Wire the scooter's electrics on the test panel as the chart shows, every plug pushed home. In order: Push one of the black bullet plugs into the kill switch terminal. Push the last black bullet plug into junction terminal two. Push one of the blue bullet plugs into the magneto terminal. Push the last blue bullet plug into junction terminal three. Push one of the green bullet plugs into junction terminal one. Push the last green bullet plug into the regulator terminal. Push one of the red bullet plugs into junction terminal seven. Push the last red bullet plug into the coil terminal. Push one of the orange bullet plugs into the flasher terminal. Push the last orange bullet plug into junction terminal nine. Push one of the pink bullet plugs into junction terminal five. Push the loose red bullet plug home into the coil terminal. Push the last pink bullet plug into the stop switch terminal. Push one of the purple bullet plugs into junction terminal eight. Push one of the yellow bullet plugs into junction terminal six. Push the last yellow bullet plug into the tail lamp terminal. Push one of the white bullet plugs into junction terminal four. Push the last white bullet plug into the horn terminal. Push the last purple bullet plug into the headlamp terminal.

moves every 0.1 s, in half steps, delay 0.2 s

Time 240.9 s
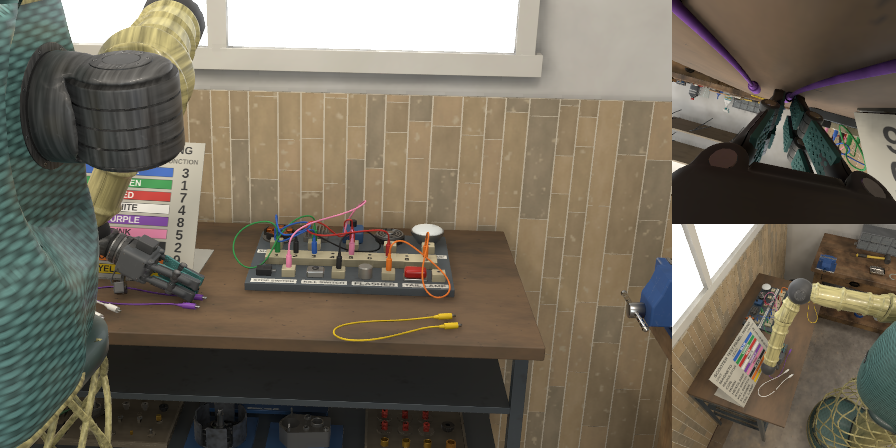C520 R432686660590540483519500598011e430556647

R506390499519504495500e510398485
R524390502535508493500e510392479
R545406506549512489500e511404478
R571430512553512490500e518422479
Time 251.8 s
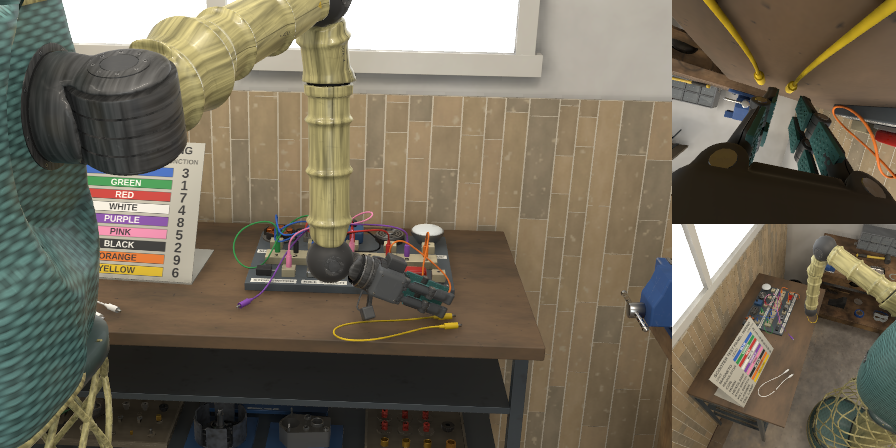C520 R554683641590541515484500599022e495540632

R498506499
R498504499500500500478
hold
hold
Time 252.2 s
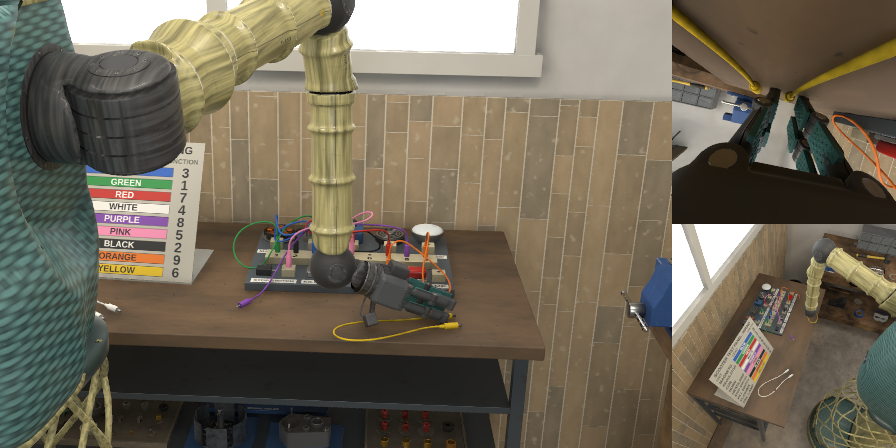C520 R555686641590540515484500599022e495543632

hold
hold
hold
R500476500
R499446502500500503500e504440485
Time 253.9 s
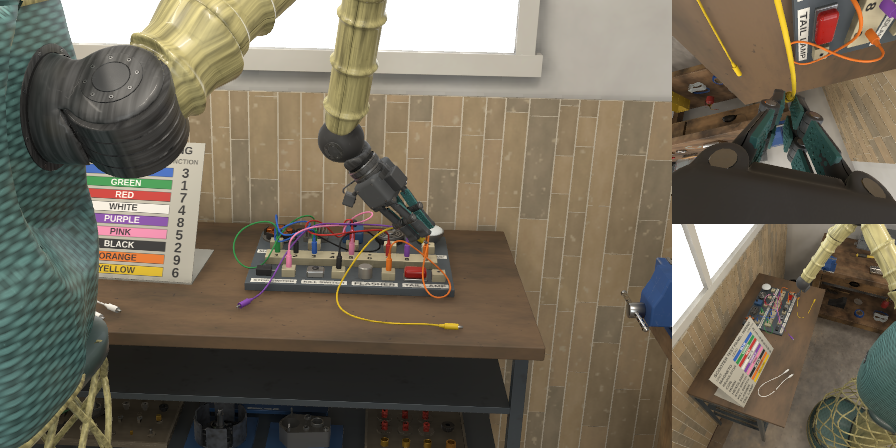C520 R542651655564577502543463582010e515499600

R459502546531538534500e553524461
R459506546533538535500
R460512545532536537500
R463518542532536537500
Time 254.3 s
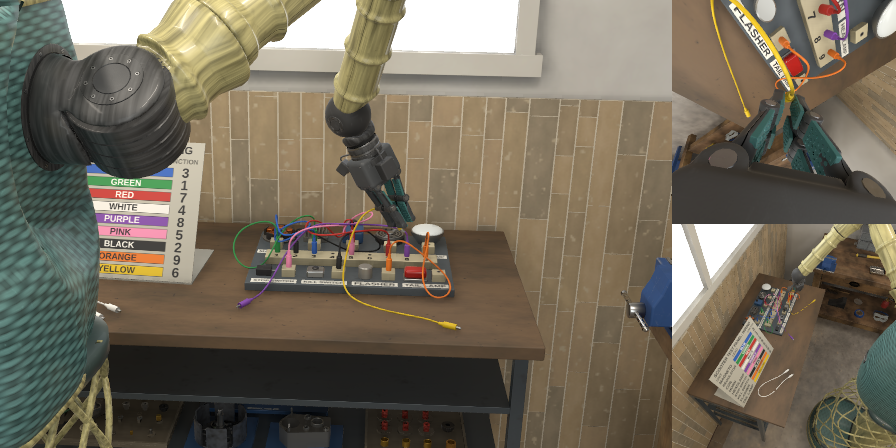C520 R534650666543590506573461556010e526502591

R466526537531534534500e545542475
R472532531528532532500e542546478
R480538520524530531500
R486540514524526528500
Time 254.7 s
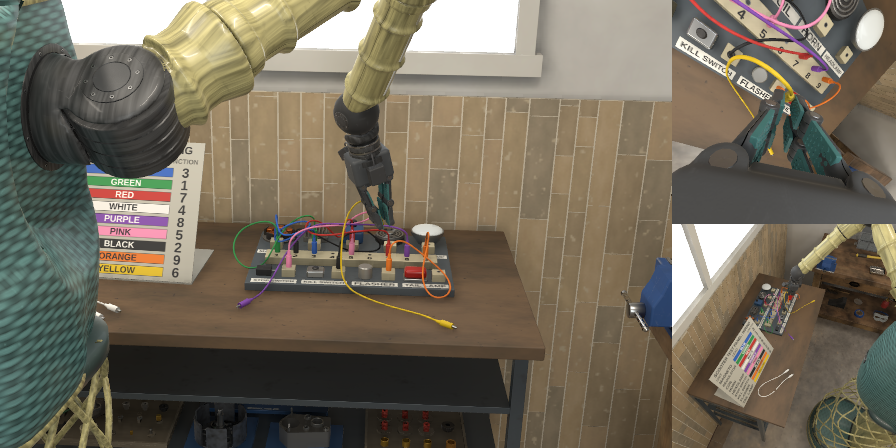C520 R526653675522596519593473526010e535509586

R489542509522524526500
R492542509519522524500
R497544519514516517500e524552496
R500542531509508511500
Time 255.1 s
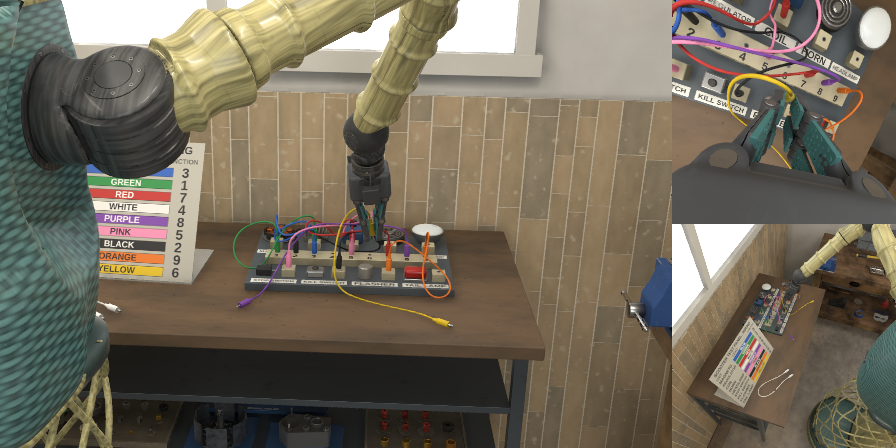C520 R522662679508594533600491503010e542518583

R501534540506504505500
R500522547
R500514544
R500508537
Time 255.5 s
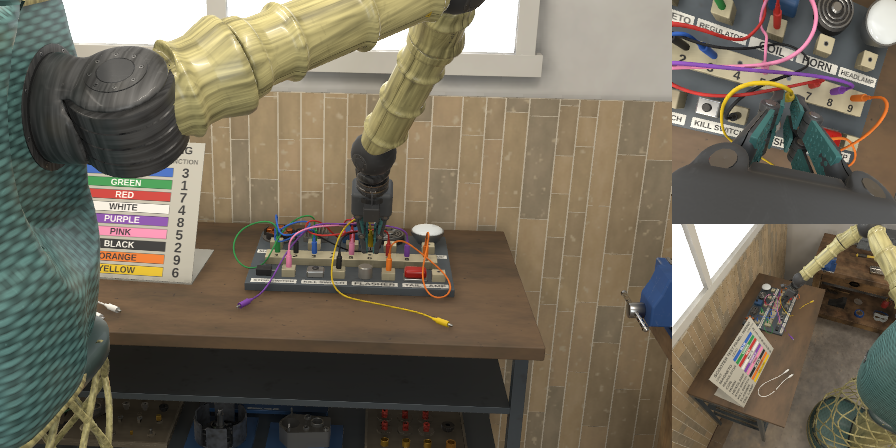C520 R522671685502592540600500495010e543528585

R500504521
hold
hold
hold
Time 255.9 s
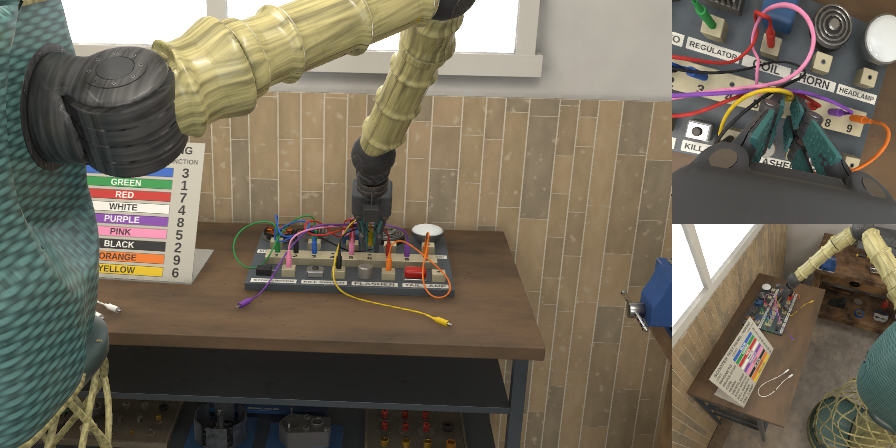C520 R523673693502592540600500494010e540530591

hold
hold
hold
hold
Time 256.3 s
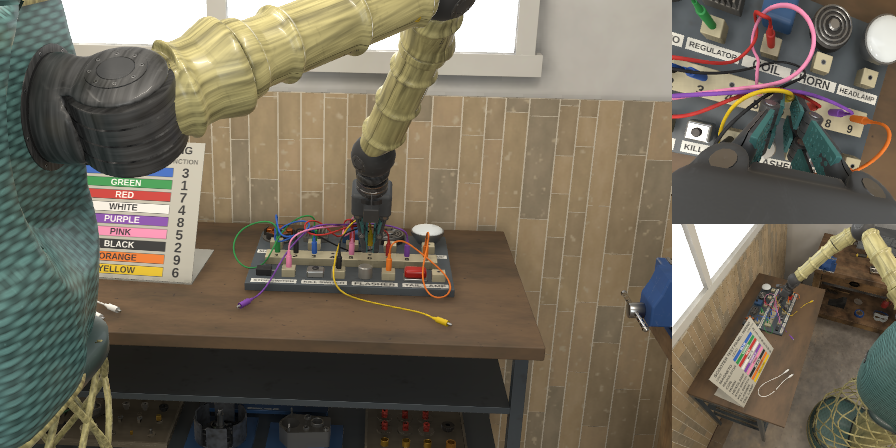C520 R523673693502592540600500494010e540530592

hold
R498508499
R498518499
R500518500
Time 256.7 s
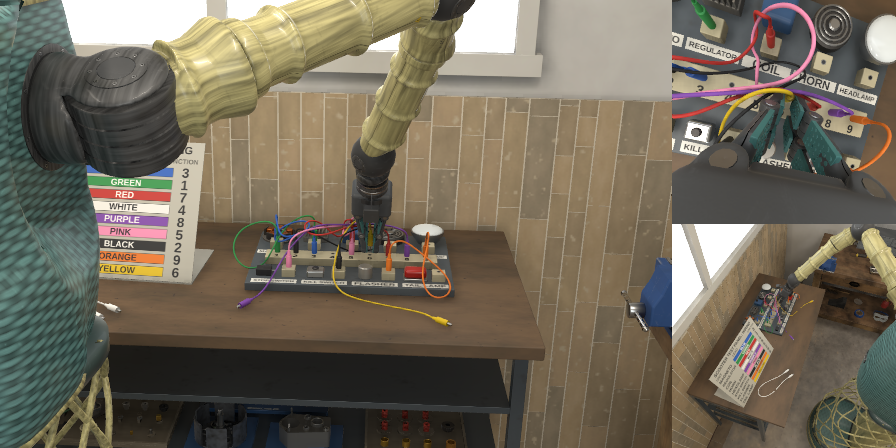C520 R523673693502592540600500494010e540530592

R500514500
R500512497
R500512497
R500516497
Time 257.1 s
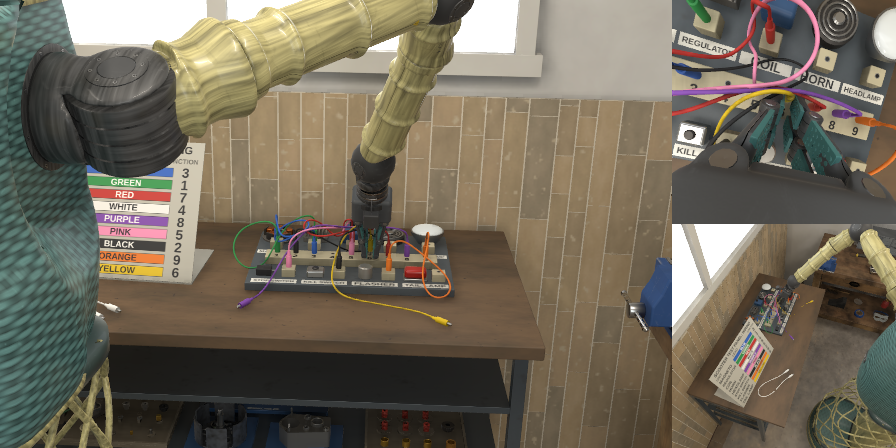C520 R523676693502592540600500494011e539532593

R498520499
R498520499e501516506
R500520497
hold
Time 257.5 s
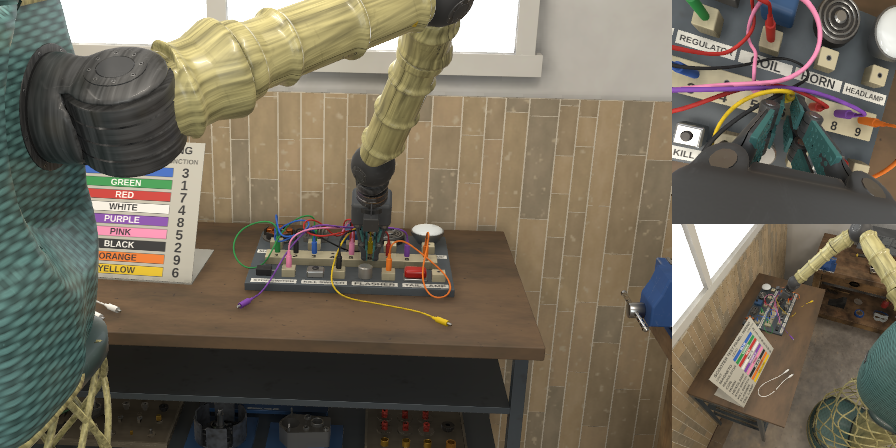C520 R523678693502591541600500494011e539533594

hold
hold
hold
hold
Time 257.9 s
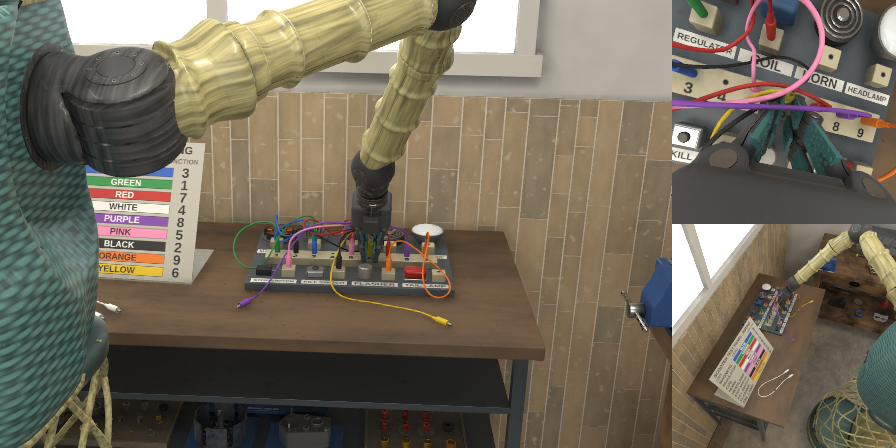C520 R523679693502591542600500495010e540535594

hold
R501506498
R501502498496500499511
hold
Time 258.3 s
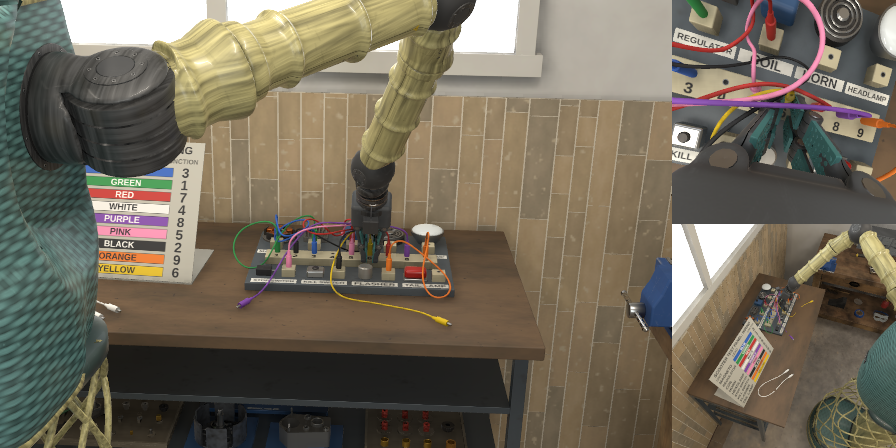C520 R523679693502591541600500495010e540535594

hold
hold
hold
hold
